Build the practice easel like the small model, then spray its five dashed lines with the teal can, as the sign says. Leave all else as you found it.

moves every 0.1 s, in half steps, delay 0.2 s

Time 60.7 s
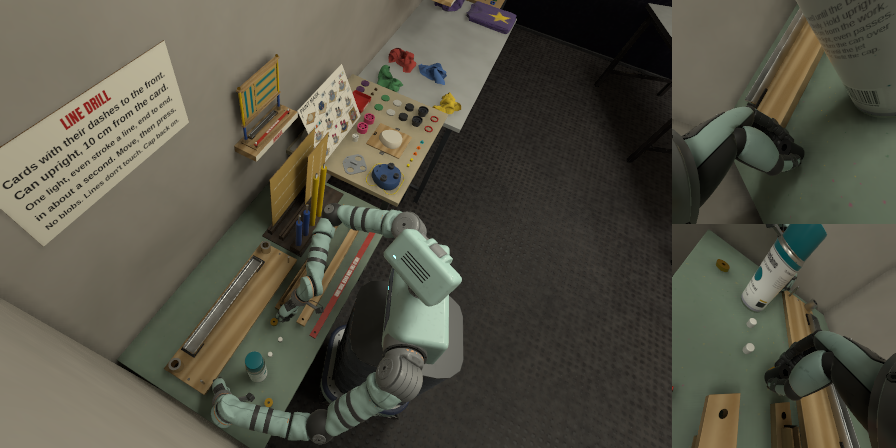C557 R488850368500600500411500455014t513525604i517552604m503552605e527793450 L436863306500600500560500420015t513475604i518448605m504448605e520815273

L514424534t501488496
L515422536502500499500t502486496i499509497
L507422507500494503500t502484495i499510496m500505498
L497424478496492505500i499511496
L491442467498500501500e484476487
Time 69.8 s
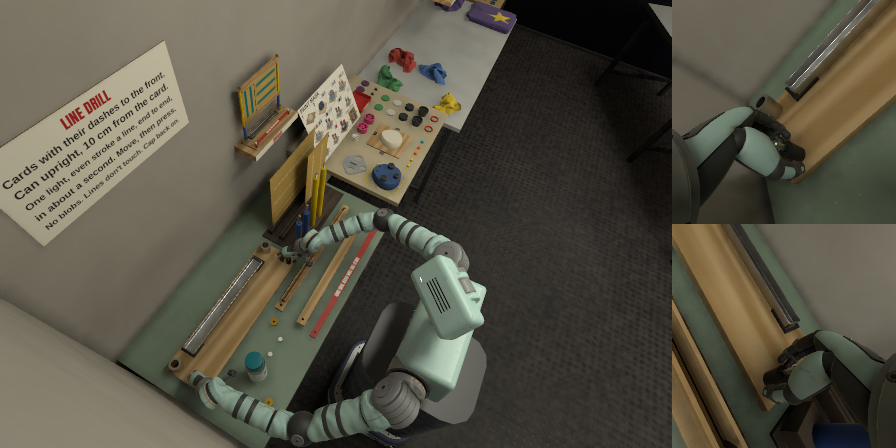C557 R484860434500600500401500515035t513515605i517563605m504564606e576790445 L418859312500600502588501452036t512485604i518436606m503436605e506810272

R565458520499506498500t500486500i500513500m500513500 L516414533t500513500i500487500m501487500
R591488529499510498500 L526416550
R602500534500512500500t500495500 L534418562
R603502533499510498500 L540424565m500499500
R605504531499510498500 L554434563500502500500
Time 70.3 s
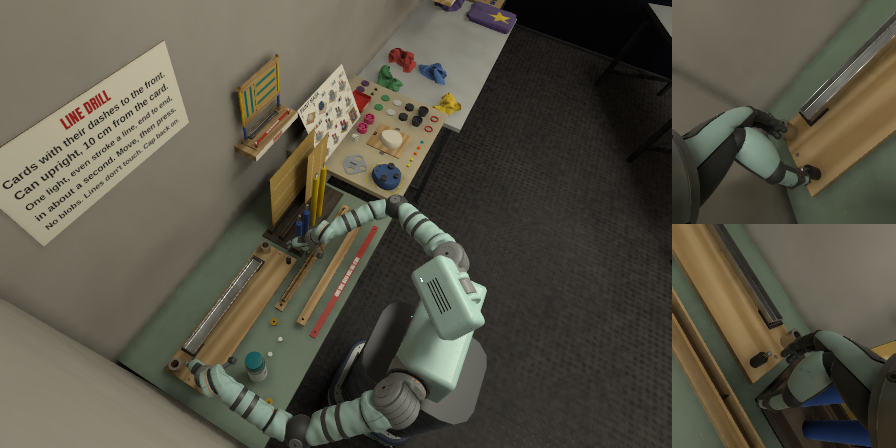C557 R497848438500600500402500520063t513502605i517577605m504577606e588782456 L421838318500600502588501452063t512498605i518422606m504423606e505807270

R604504530499512498500 L567448558
R604502530499512498500 L578462555500500500500e509518520
R604502530500510500500 L586472552
R602504531500510500500 L592482551499500498500
R602504531499512498500 L595490548
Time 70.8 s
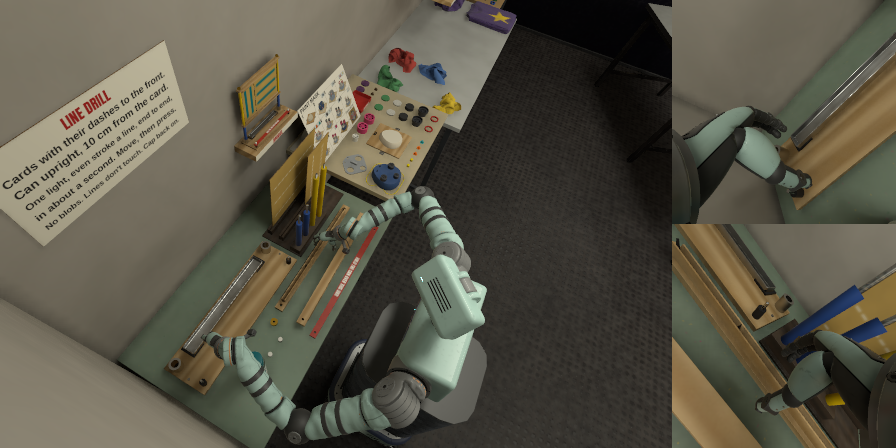C557 R525849447500600500405500530066t513500605i517578605m504578606e613777464 L437822335499600502588502452066t512500604i518421606m504421605e505808274

R602502531500512497500 L596496543499500498500
R601500532500510497500 L598502539
R599502530499510498500 L597508537500500500500
R600504528500510500500 L597514534
R594510527500510500500 L598522532499500498500
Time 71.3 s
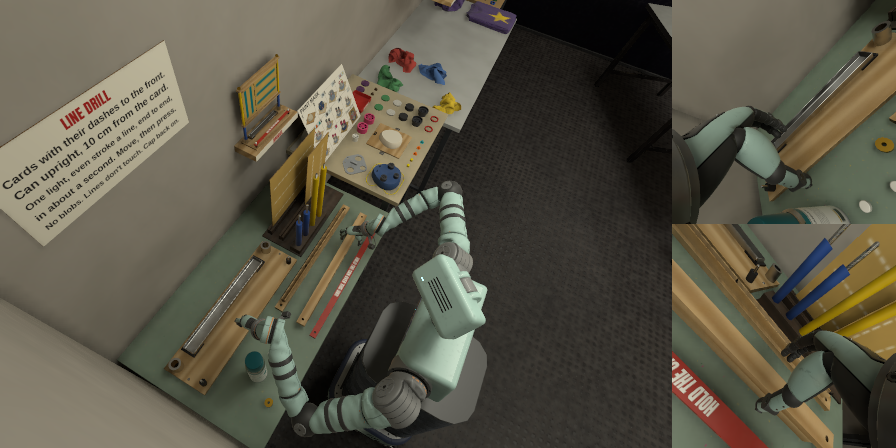C557 R553850456500600500408500540066t513500605i517578605m504578606e636768464 L463820348499600501588502452066t512500604i518421606m504421605e510815279

R583518525499510498500 L597530527
R552530515 L594538522
R523538506502502499500 L589546516
R507526500e495518506 L586554511
L583558508
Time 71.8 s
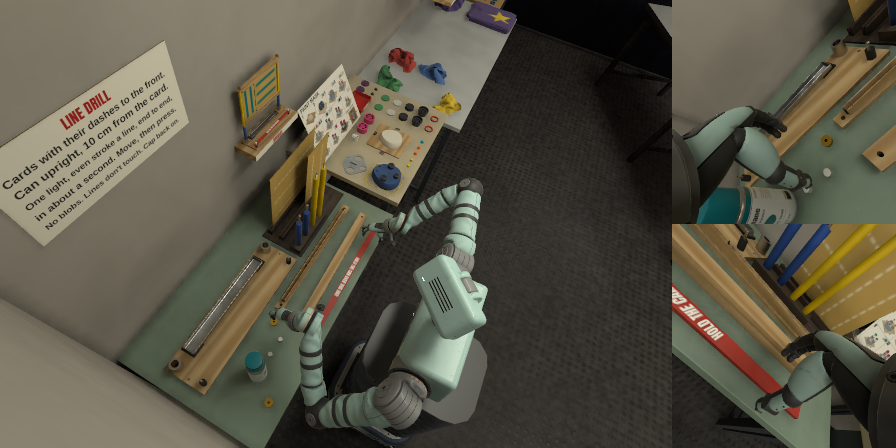C557 R576855463500600499412500547066t513500605i517578605m504578606e649759460 L489827357498600500588502453066t512500604i518421606m504421605e520825284

L580562503
L579564501500500497500
L569564501e529512479
L554564501e515506480
L533558499499502498500e505500482
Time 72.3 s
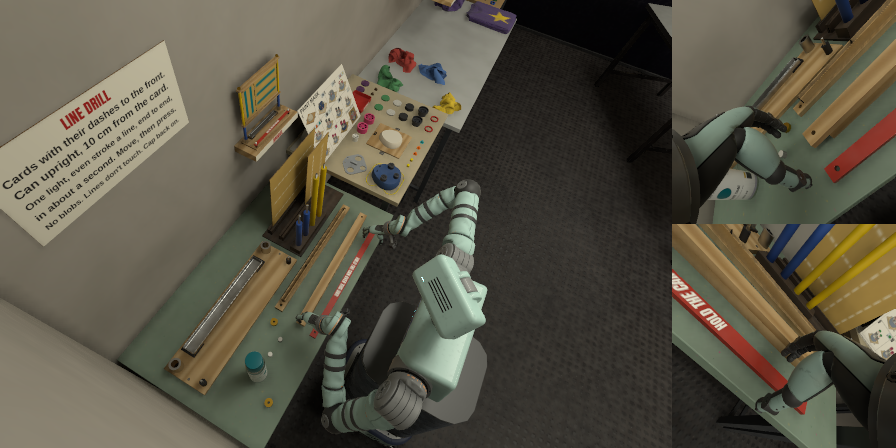C557 R577858463501600500412501547066t513500605i517578605m504578606e648761461 L512844359499600500588501453066t512500604i518421606m504421605e534833281

L513546498e497496485
L503526498e496496491
Le498498497
hold
hold
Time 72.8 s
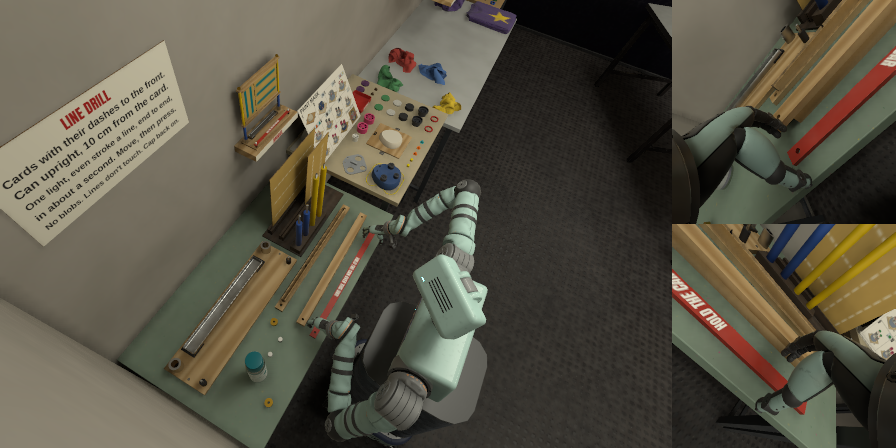C557 R576858463501600500412501547066t513500605i517578605m504578606e648761461 L520858360499600500588500452066t512500604i518421606m504421605e536834276

hold
hold
R499496496
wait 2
L500498497
hold
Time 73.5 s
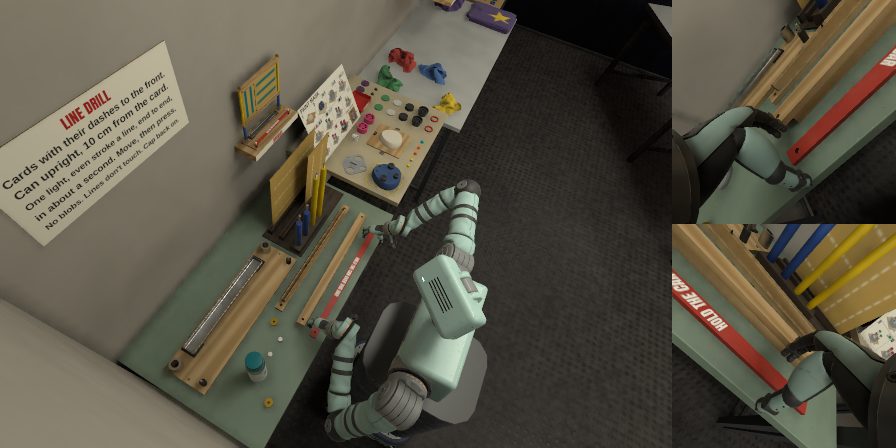C557 R576858463501600500412501547066t513500605i517578605m504578606e648762461 L520858360500600500588500452066t512500604i518421606m504421605e536834276

R499500498 L500500497
R499512498 L499512498
R500522500 L498524497502498499500
R500528500 L499528496
R502528499 L500528497
R500526497501502502500 L500526497
R500522497 L500522497
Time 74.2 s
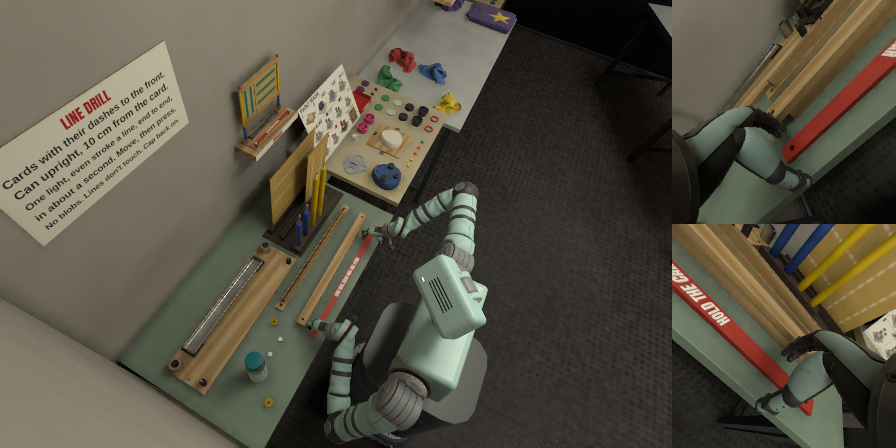C557 R576863463501600500412501547066t513500605i517578605m504578606e647766461 L520863359500600500588500453066t512500604i518421606m504421605e535833274

R502512499500500500500 L500514497
R500500497 Le491496501
hold
Rt500502500i500497500m500497500 Lt500497500i500501500m500503500
Rt500504500i500495500m500495500 Lt500495500i500504500m500505500
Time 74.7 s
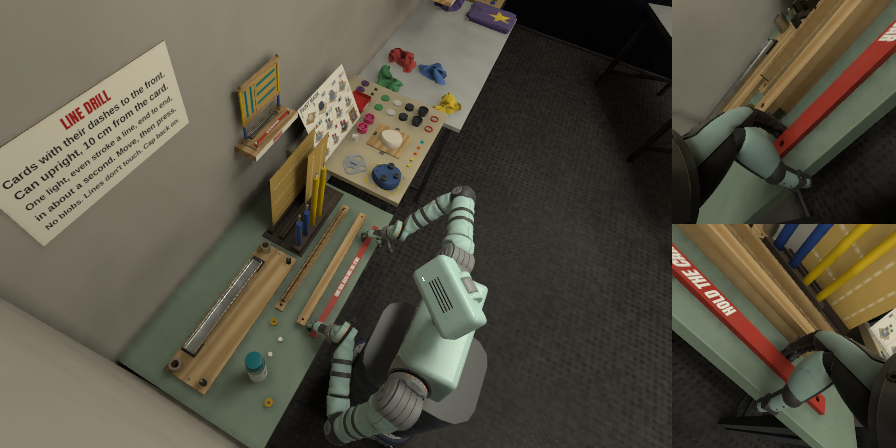C557 R576868463500600500412500548066t513500605i517578605m504579605e647771461 L520868359500600500588500453066t512500604i518421606m503421605e534833274

R500498497 Lt500495500
Rt500504500i500495500m500495500 Lt500495500i500504500m500505500
Rt500504500i500495500m500495500 Lt500495500i500504500m500505500
Rt500504500i500495500m500495500 Lt500495500m500505500
Rt500504500i500495500m500495500 Lt500495500i500504500m500505500
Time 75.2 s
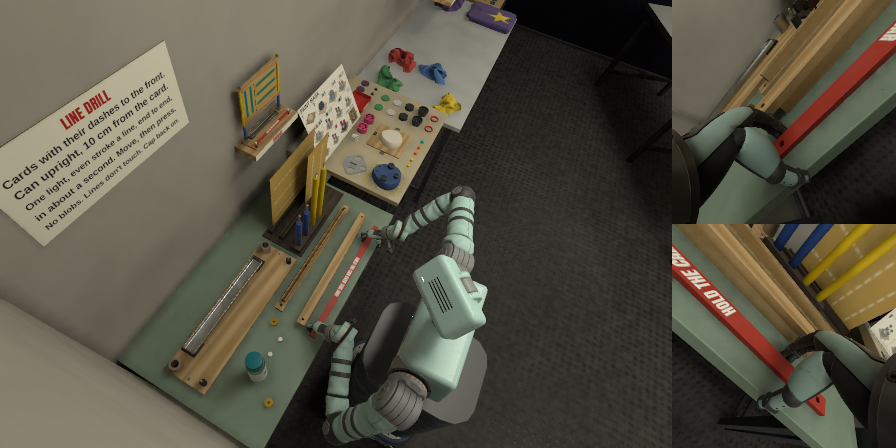C557 R576868463500600500412500548059t513503605i517574605m503576605e647771461 L520868359500600500588500453058t512495604i518425606m504424605e534832273

Rt500504500i500495500m500495500 Lt500496500i500504500m500505500
Rt500504500i500495500m500495500 Lt500496500i500504500m500505500
Rt500504500i500495500m500495500 Lt500496500i500504500m500505500
Rt500504500i500495500m500495500 Lt500496500i500504500m500505500
Rt500504500i500495500m500495500 Lt500496500i500504500m500505500
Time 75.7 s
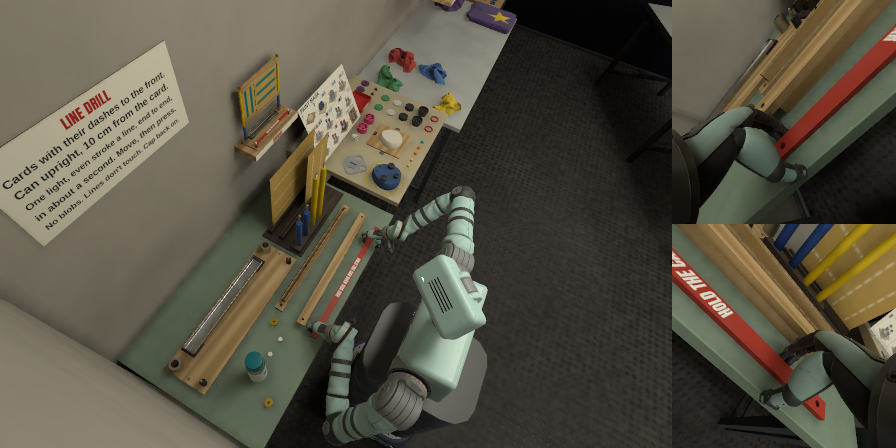C557 R576868463500600500412500548048t513509605i517568605m503570605e647771461 L520868359500600501588500453047t513489604i518428606m504430605e534832273

Rt500504500i500495500m500495500 Li500505500m500505500
Rt500504500i500495500m500495500 Lt500496500m500505500
Rt500504500i500495500m500495500 Li500505500m500505500
Rt500504500i500494500m500495500 Lt500496500i500505500m500505500
Rt500505500i500494500m500495500 Lt500495500i500505500m500505500
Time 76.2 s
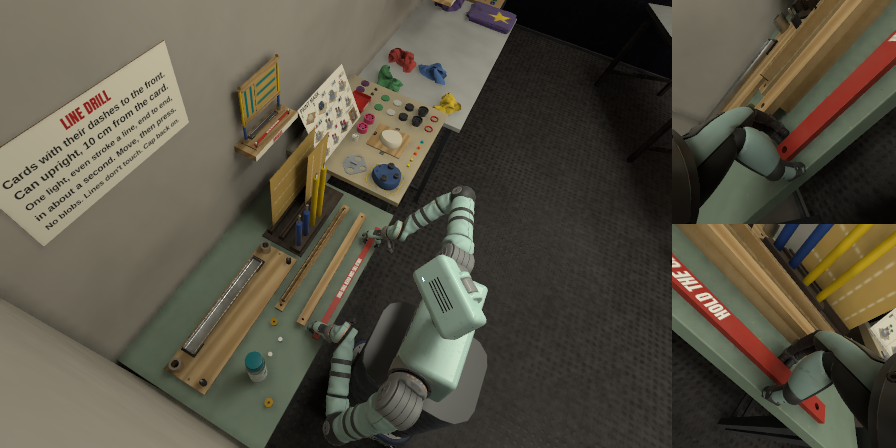C557 R576868463500600500412500548037t513514605i517564606m503563605e647771461 L520868359500600501588500453039t513486605i518432606m504436605e534832273

Rt500505500i500494500m500495500 Li500505500m500505500
Rt500505500i500493500m500495500 Lt500494500i500506500m500505500
Rt500505500i500493500m500495500 Li500506500m500505500
Rt500506500i500492500m500495500 Lt500493499i500506499m500505500
Rt500501499i500491499m500500499 Lt500492499i500507499m500505500
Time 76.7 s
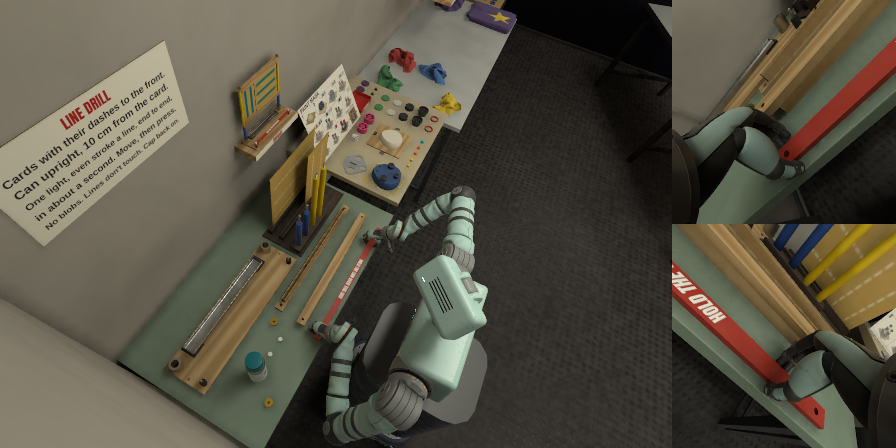C557 R576868463500600500412500548026t513519605i517558606m504556605e647771461 L520868359500600500588500453032t512485605i518437606m504443605e534833274

Rt500503499i500494499m500498499 Li500506500m500505500
Rt500510497i500492497m500496498 Lt500497499m499500500
Rt501519495i500489496m500494498 Li500504500
Rt502523493i500485495m500493498 Li500506500m500499500
hold
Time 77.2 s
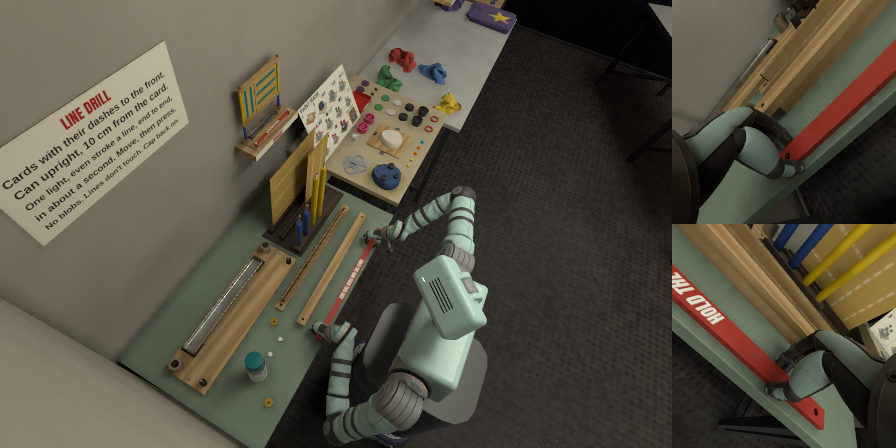C557 R576868463500600500412500548023t513519605i518554606m503555605e647771461 L520868359500600500588500453024t512484605i518445605m504448606e534833274

Li500506500
Rt502521494 Lt501494499i500503498m500503499
Ri498485495 Lt501486498i500508497m500505498
Lt502479495i499512495m500507497
hold
Lt502479494i499513495m500507497
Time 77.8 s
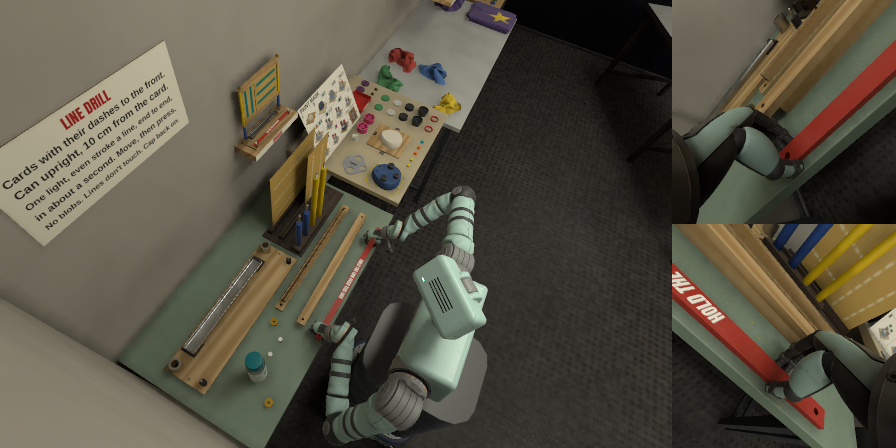C557 R576868463500600500412500548021t513521605i517554606m503554605e647771461 L520868359500600501588500453021t512481604i518448605m503448605e534832273

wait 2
R502474499 L502474499
R499448498 L499448498
R489430498 L489430498
R478422496 L478422496e493500522
R458420495499500498500 L456420497499500498500e480492527
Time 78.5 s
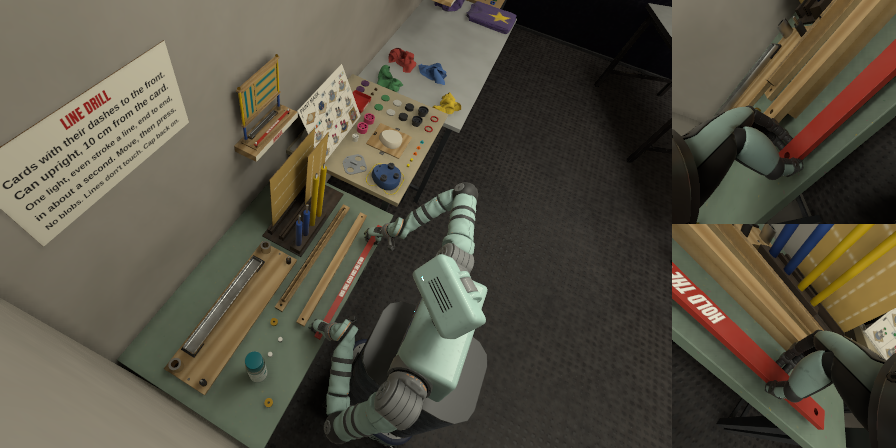C557 R576861463500600500412500548021t513521605i517554606m503554605e647766461 L519861359500600500588500453021t512481604i518448605m503448605e535833274

R438422495498500497500 L436422496496500498500e470488531
R428424494 L428422494
R428426492497500500500 L425424494499502498500
R426430486497502500500 L422428489
R422436479 L418434484
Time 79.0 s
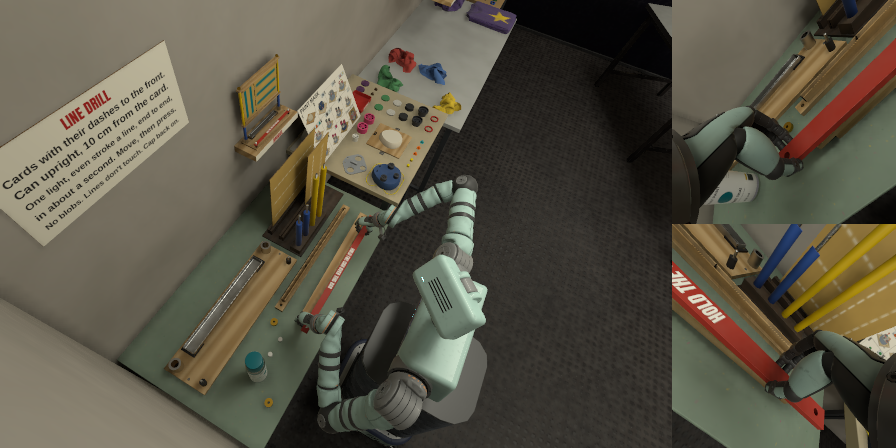C557 R561841462502600499412502548020t513521605i517554606m503554605e643757462 L504840359502600499588497453021t512481604i518448605m503448605e529831281

R417444472 L415444476500500503500
R415452466502502503500 L411452470501502504500
R414460460503502505500e424520509 L407462465
R413466456502502506500 L406468461503502505500
R414472450502502506500 L407474458505502507500
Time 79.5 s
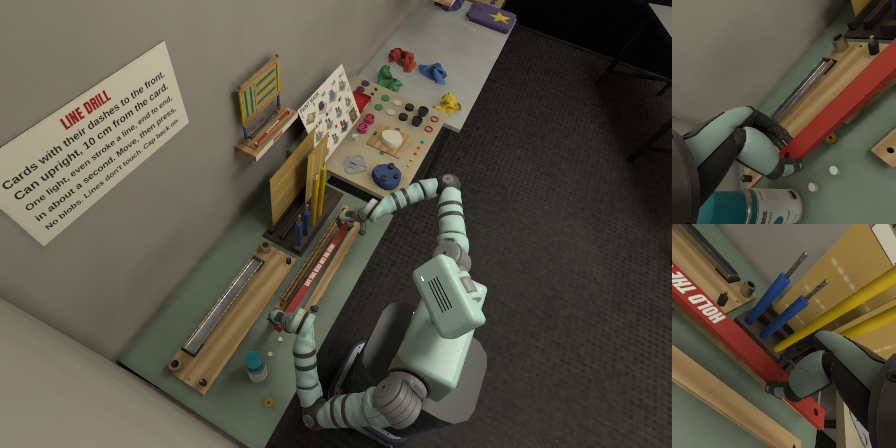C557 R538826456501600499413502549020t513521605i517554606m503554605e629760465 L480825353501600498587498451021t512481604i518448605m503448605e517823283

R416480449505502507500 L407482455505502507500
R416486446505502507500 L408488452506502508500
R415492445505502507500 L410492451504502509500
R415498445505502507500 L410500448
R415506445502502506500 L412508447503500505500
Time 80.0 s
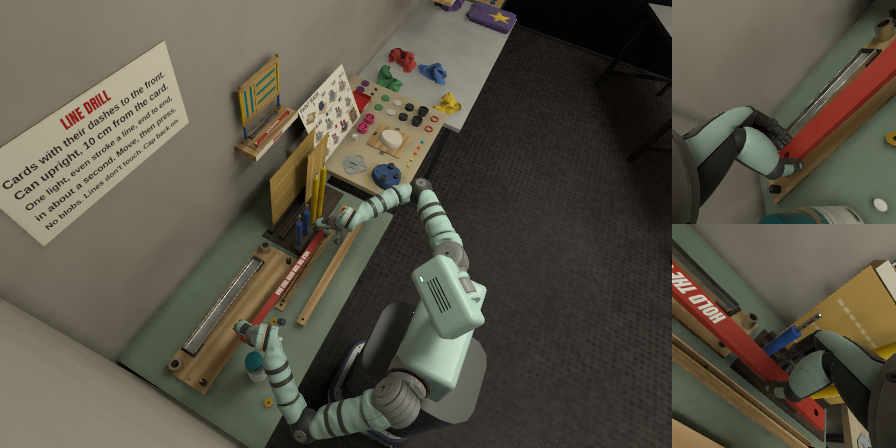C557 R514821443496600501414496551020t513521605i517554606m503554605e605767464 L453820342497600502586504449021t512481604i518448605m503448605e509814274

R417516444 L416518446
R419528444501500502500 L422530445
R424542448500498500500 L434544444499498498500
R431556451498496497500 L444558444497496495500
R438564453497496495500 L452566446495496496500
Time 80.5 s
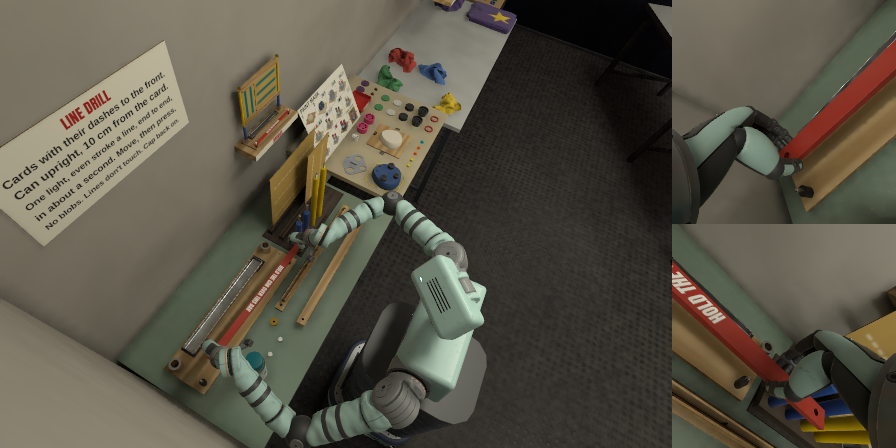C557 R490826428495600503414494551020t512521605i517554606m503554605e580775453 L430825327495600504586506449020t512481604i518448605m503448605e505808269

R444568459497496495500e445530431 L461568451495496496500
R462566470497496495500 L475566464497496495500
R479558483 L488560479498496497500
R494546495498498501500 L497546492497498500500
R503530500 L503530500
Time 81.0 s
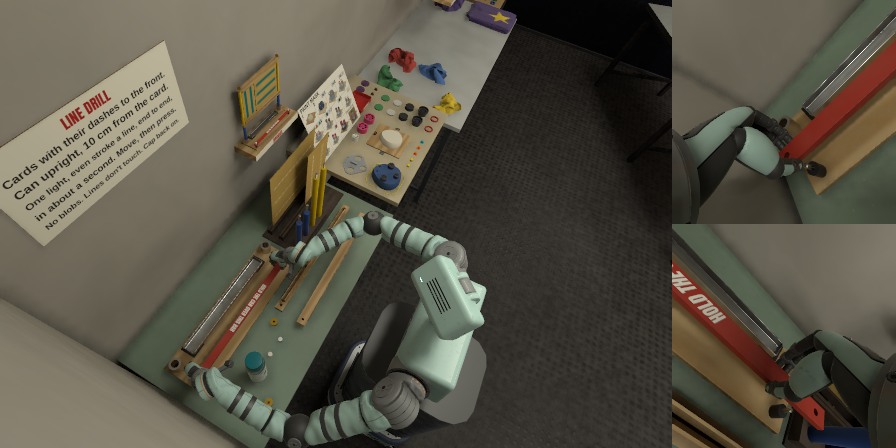C557 R475843417501600501413500549020t512521605i517554606m503554605e564784436 L418843314500600501588500452020t512481604i518448605m503448605e504806270

R504514502 L507514503
hold
hold
hold
R503498500501500502500 L506498501
R506500501502500503500 L506502501502500503500
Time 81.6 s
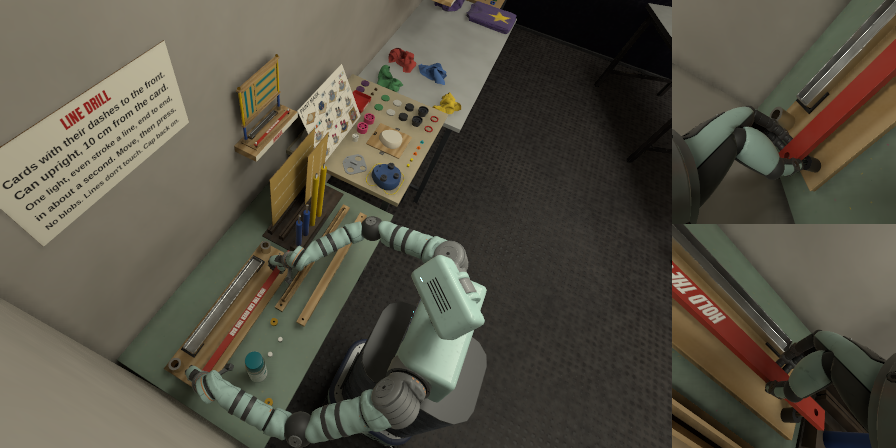C557 R474850416500600500412500548020t513521605i517554606m503554605e563788432 L417850313500600500588500452020t512481604i518448605m503448605e505807271

R506502501502500503500 L507506500503500505500
R503504500 L507506500
R503506500 L504504499
R504506499 L503506500
R503506500 L503506500t501480494
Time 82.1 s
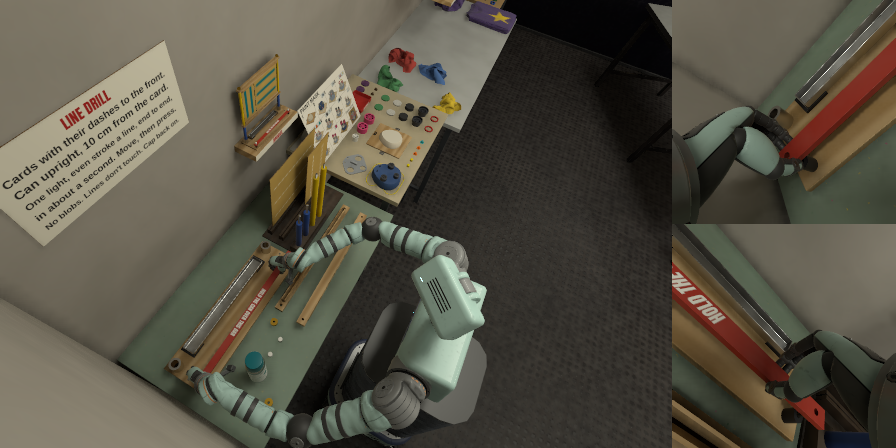C557 R474851417498600502412498548020t513521605i517554606m503554605e563789432 L418852313498600502588502453020t512481604i518448605m503448605e506809270

R503506500 L503506500
R503504500 L503504500
hold
hold
hold
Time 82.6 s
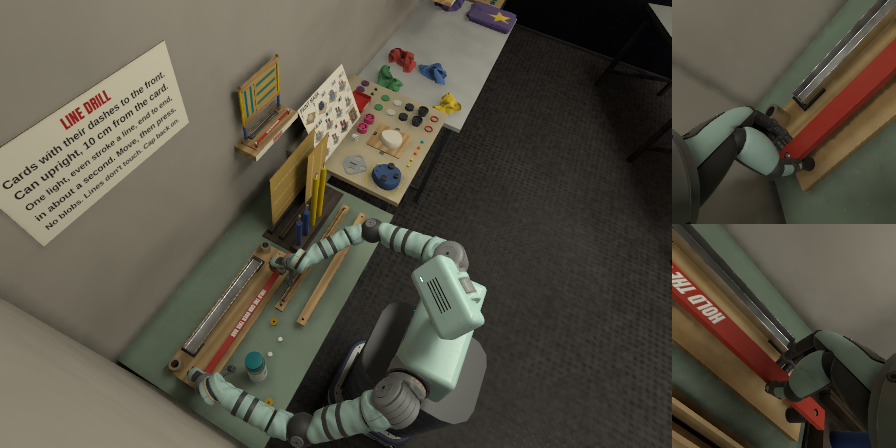C557 R474853417498600501412498548020t513521605i517553606m503554605e564790432 L418854313498600502588502452021t512481604i518448605m503448605e506809271

hold
hold
R506496501 L507494503
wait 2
R503498500 L504498499
R503510500 L504510499
R502520499t502516496i500489496m500495498 L503520500t501485496i499511496m501506498
R502514499t500506499i500496499m500498499 L502516499t500495499i500504499m500502499
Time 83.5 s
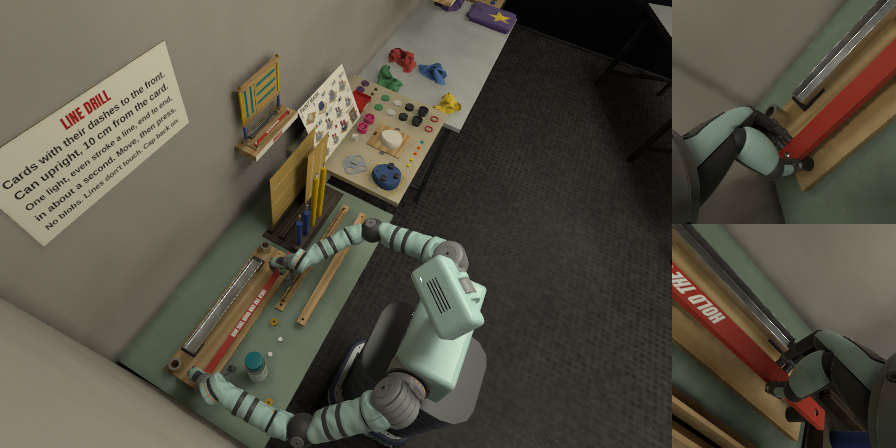C557 R474854417498600501412498548020t513521605i517553606m503554605e564790432 L418854313498600502588502453020t512481604i518448605m503447605e506810271

R503502500501500502500t500499500i500501500m500501500 Lt500501500i500499500m500499500
Rt500499500i500501500 L504500499t500501500
Rt500498500i500502500m500502500 Lt500502500i500498500m500498500
Rt500498500i500502500m500503500 Lt500502500i500498500m500498500
Rt500495500i500507500m500506500 Lt500505500i500493500m500493500
